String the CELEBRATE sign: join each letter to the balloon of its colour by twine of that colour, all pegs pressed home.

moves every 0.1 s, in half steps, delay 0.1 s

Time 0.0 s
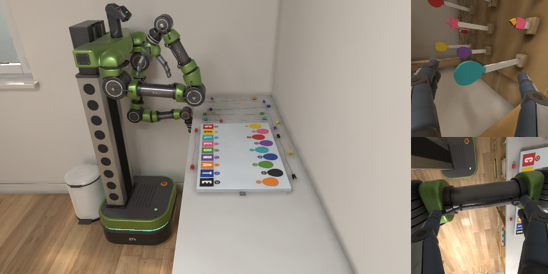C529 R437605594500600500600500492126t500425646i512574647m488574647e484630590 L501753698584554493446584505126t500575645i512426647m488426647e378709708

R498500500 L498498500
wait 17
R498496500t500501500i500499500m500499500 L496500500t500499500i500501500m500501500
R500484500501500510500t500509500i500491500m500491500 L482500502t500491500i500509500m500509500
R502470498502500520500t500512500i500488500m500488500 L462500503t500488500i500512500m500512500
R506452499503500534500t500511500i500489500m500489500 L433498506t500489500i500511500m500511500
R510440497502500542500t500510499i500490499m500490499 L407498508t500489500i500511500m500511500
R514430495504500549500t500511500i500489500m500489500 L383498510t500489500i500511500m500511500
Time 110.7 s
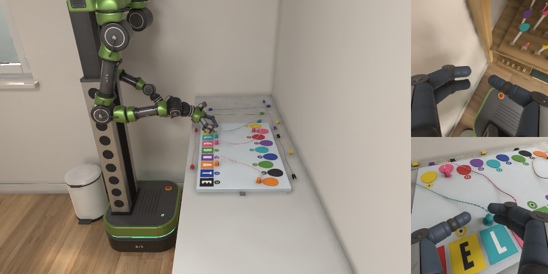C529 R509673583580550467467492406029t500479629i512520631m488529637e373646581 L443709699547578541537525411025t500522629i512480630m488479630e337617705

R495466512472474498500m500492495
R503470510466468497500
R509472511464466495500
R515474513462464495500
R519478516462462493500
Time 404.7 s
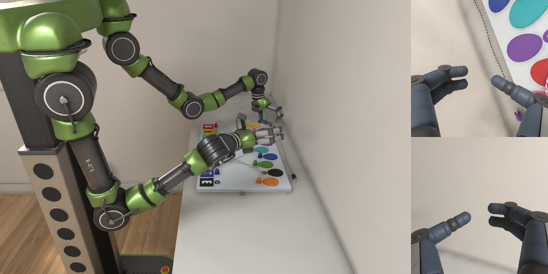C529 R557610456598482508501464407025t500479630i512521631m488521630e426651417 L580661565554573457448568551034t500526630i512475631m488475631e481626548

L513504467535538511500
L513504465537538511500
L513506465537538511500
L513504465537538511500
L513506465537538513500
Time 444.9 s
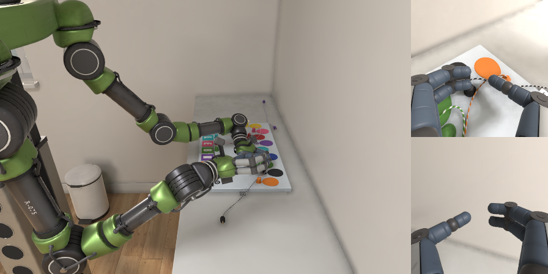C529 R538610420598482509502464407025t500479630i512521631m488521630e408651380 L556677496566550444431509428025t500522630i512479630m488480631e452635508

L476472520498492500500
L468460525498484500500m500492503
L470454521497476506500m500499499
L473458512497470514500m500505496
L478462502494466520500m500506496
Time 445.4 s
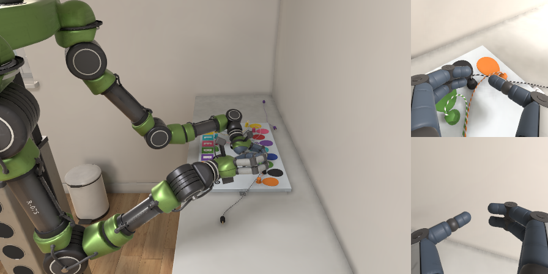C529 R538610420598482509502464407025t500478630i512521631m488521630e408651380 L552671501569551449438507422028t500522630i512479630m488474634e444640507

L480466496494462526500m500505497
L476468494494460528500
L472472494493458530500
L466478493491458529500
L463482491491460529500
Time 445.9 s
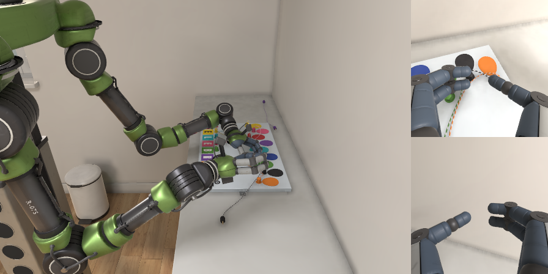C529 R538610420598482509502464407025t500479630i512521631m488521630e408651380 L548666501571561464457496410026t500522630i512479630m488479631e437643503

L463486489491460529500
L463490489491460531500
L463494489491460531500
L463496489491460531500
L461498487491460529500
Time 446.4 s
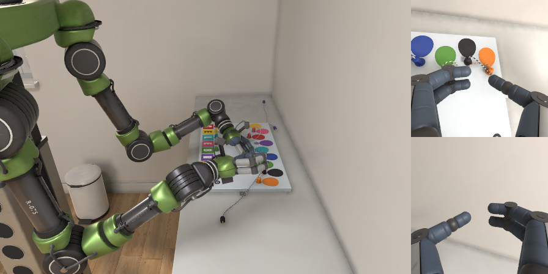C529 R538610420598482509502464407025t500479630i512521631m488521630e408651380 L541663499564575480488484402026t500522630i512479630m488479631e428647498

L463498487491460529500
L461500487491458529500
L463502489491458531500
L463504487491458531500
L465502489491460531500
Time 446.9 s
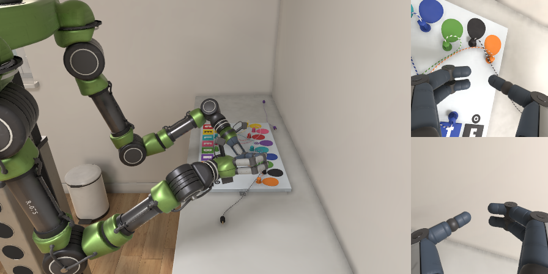C529 R538610420598482509502464407025t500479630i512521631m488521630e408651380 L533664497551586491519479404026t500522630i512479630m488479631e423649495

L465502487491460529500
L463502489491460529500
L463502489491458529500
L463502489491458529500
L465502489493458530500
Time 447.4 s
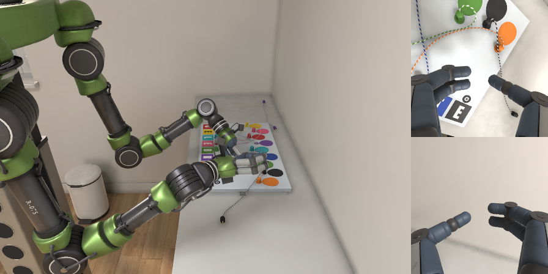C529 R538610420598482509502464407025t500479630i512521631m488521630e408651380 L526665495534594498549481415026t500522630i512479630m488479631e421649493

L465504487493458530500
L465504489494458528500
L463504489492458527500
L463504489492458527500
L465502491492458527500
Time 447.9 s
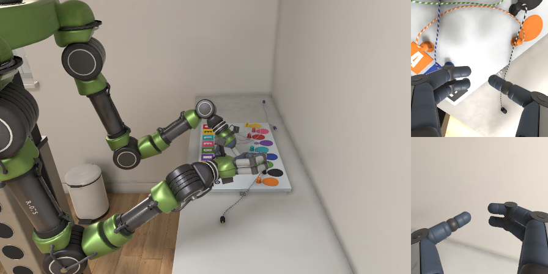C529 R538610420598482509502464407025t500479630i512521631m488521630e408651380 L519666493515599500574489433026t500522630i512479630m488479631e421650491

L467502491494460526500
L471502491494464524500
L477502492494470520500
L482502494497476516500
L488500497
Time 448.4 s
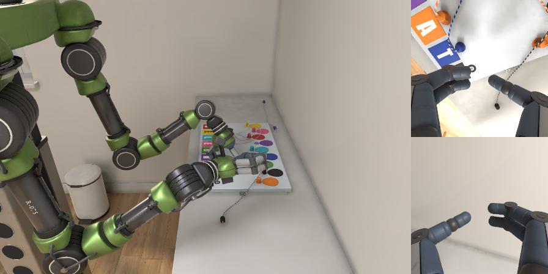C529 R538610420598482509502464407025t500479630i512521631m488521630e408651380 L513667492499600497589499454026t500522630i512479630m488479631e421649491

L492500497500492504500
hold
hold
L498498500
hold
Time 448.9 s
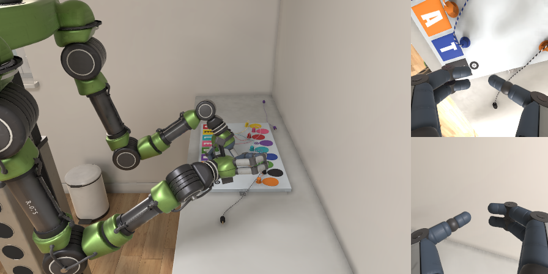C529 R538610420598482509502464407025t500479630i512521631m488521630e408651380 L512667491497600496591501458026t500522630i512479630m488479631e421649491

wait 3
L500500502
hold
hold
L498498500
hold
hold
B500497500
B500487500
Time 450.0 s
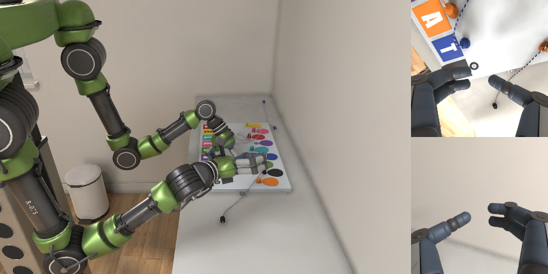C529 R538610420598482509502464407025t500479630i512521631m488521630e408651379 L512667492497600496591501458026t500522630i512479630m488479631e421649490

B500472500
B499457500
B499446500
B499439499
B499437499
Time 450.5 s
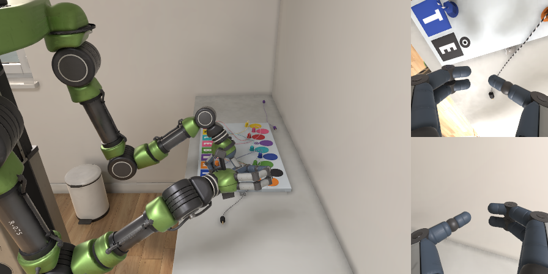C529 R537610397598482509502464407025t500479630i512521631m488521630e407651357 L511667469497600496591501458026t500522630i512479630m488479631e421649468

B499439500
B499444500
B499453500
B499466500
B500481500
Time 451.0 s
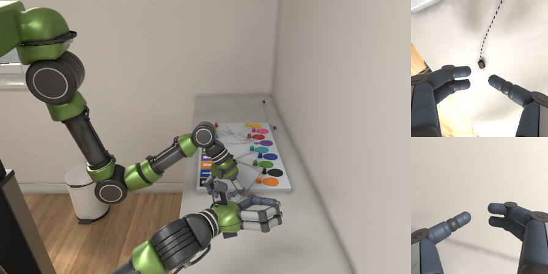C529 R536610371598482509502464407025t500479630i512521631m488521630e406651334 L510667443497600497591502458026t500522630i512479630m488479631e419649445

hold
hold
hold
hold
hold
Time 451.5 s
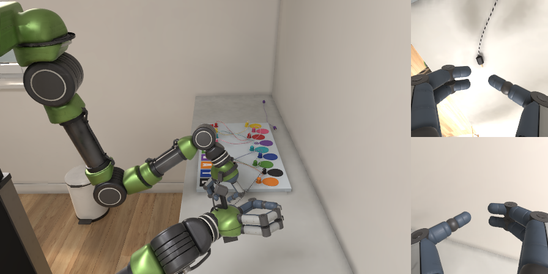C529 R536610370598482509502463407025t500478630i512521631m488521630e406651329 L510667442497600496591501458026t500522630i512479630m488479631e419649440

hold
hold
hold
hold
L498528504500490500500
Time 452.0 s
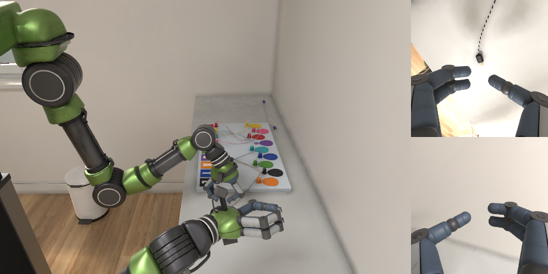C529 R536610369598482509502464407025t500479630i512521631m488521630e406651329 L510667441497600496591501458026t500522630i512479630m488479631e419649440

L498558504500480500500
L496584504500472500500
L495592506500470500500
L496586504500476498500
L498576504
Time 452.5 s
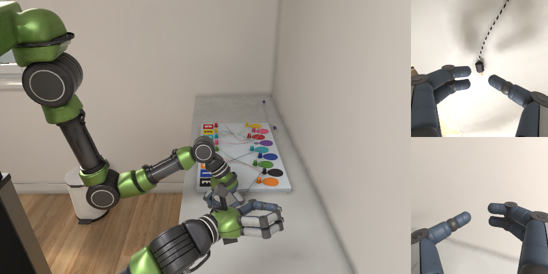C529 R536610369598482509502464407025t500479630i512521631m488521630e406651329 L510681442497600495596502473026t500522630i512479630m488479631e413651439

L498558502
L498540500
L498524500
L498514498
L498508500
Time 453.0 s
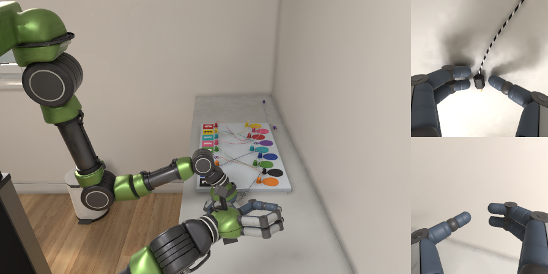C529 R536610369598482509502464407025t500479630i512521631m488521630e406651329 L510689442498600495597501475026t500522630i512479630m488479631e410651439

hold
hold
Lt500496500i500504500m500504500
Lt500495500i500505500m500505500
Lm500505500
L496502500t500496500i500505500m500505500
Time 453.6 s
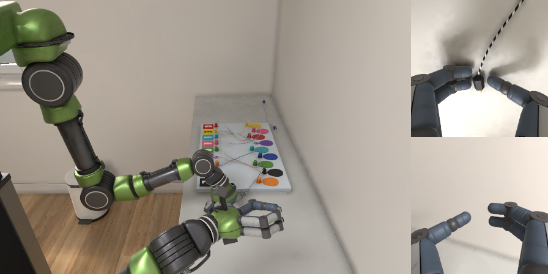C529 R536610369598482509502464407025t500479630i512521631m488521630e406651329 L510690442498600496597501475020t500519629i512482630m488482631e410651439

Lt500496501i500505500m500505500
Lt500496501i500505500m500505500
Lt500501501i500505500m500501500
Li500505500
Li500505500m500500499
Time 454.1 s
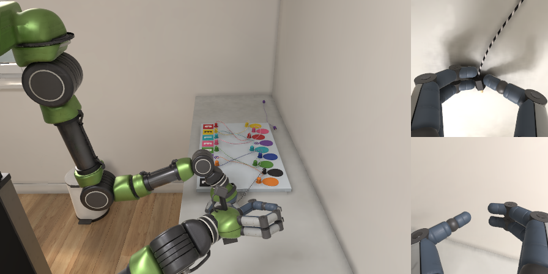C529 R536610369598482509502464407025t500479630i512521631m488521630e406651329 L510690442498600496597501475010t500515629i512489630m488487631e410651439

Li500505500
Li500505500
Li500505500
Li500505500
Li500500499
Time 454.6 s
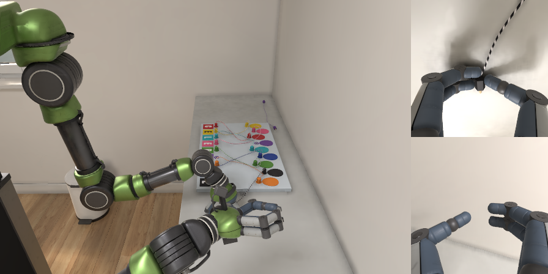C529 R536610369598482509502464407025t500479630i512521631m488521630e406651329 L510690442498600496597501476008t500516629i512495631m488486631e410651439

Lt500498499i500501498m500502499
Lt500496498i500502498m500504499
L498500500
L498492500m500503499
L498482500
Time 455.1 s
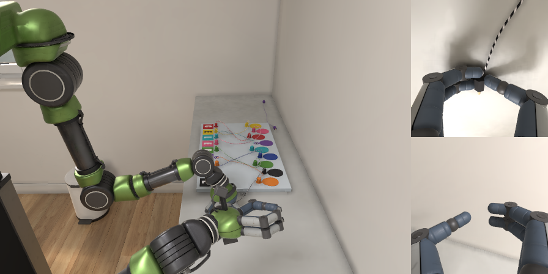C529 R536610369598482509502464407025t500479630i512521631m488521630e406651329 L510690442498600496597501475006t500515628i512496630m488487631e410651439

L500474502502504496500
L503472506507508493500
L507468515511516487500
L510462521516522481500
L513454529520528476500
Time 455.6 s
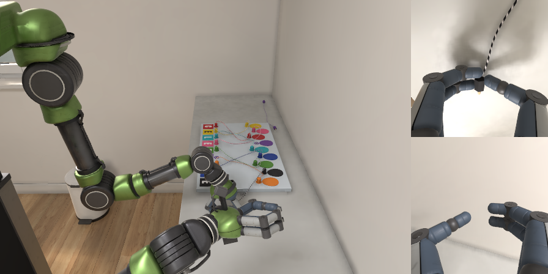C529 R536610369598482509502464407025t500479630i512521631m488521630e406651329 L511685443502600499596498471006t500515628i512496630m488487630e410651439

L515450535525530472500
L514452541527532470500
L514454547529532468500
L511458553529532468500
L511462557531532469500
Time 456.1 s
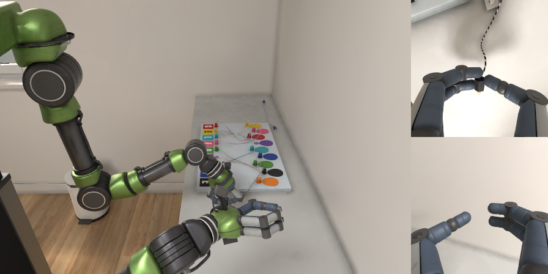C529 R536610369598482509502464407025t500479630i512521631m488521630e406651329 L515676451522597513586487450006t500515628i512496630m488487630e406651439

L509468561531532471500
L508472565531530471500
L506476567531530471500
L506476569533530469500
L502478570533530469500
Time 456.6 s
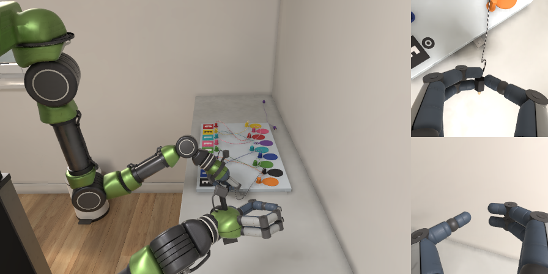C529 R536610369598482509502464407025t500479630i512521631m488521630e406651329 L517671464544586525570484431006t500515628i512496630m488487630e401651438

L500480572535528469500
L494484574535526469500
L490488571535526469500
L480494569535526469500
L472500564535526469500
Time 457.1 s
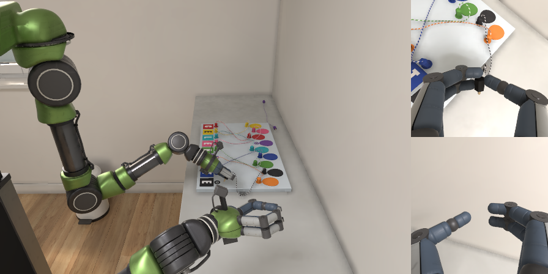C529 R536610369598482509502464407025t500479630i512521631m488521630e406651329 L517667478566568532553488416006t500515628i512496630m488487630e397651436

L465510557537526469500
L462520549537524469500
L465532535535524471500
L470540523530522475500
L479540512526518480500
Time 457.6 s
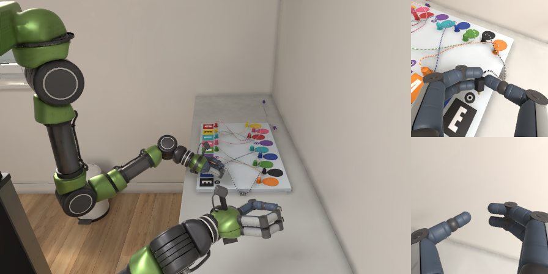C529 R536610369598482509502464407025t500479630i512521631m488521630e406651329 L512670488583546532536500407006t500515628i512496630m488487630e393651431

L485536507520512484500
L492524503513508489500
L494512501
hold
hold
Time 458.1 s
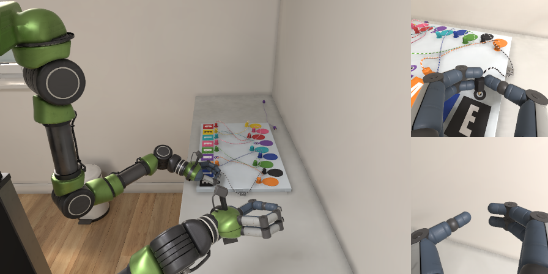C529 R536610369598482509502464407025t500479630i512521631m488521630e406651329 L510675490589534530529507405006t500515628i512496630m488487630e392651430

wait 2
L504506498498500500500
L508514497
L510518497496500500500
L508518499
L506514501
